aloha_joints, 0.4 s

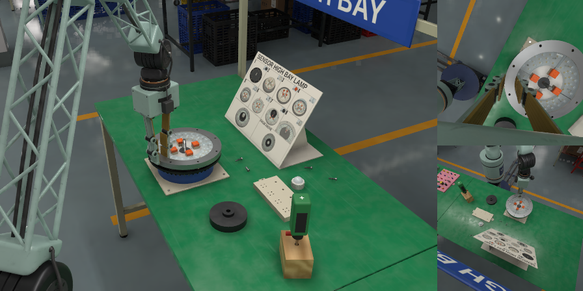R joints 40 31 111 1 40 -62, 562 -435 116, -2 3 -100, 38 -92 -4, 29. Torso joints 34. Camera -592 -102 913, 76 -36 -54, -43 -90 -1
[0.690, 0.542, 1.934, 0.011, 0.703, -1.090, 0.17, 0.034]

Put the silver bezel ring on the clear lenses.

[0.690, 0.542, 1.933, 0.011, 0.703, -1.090, 0.25, 0.034]
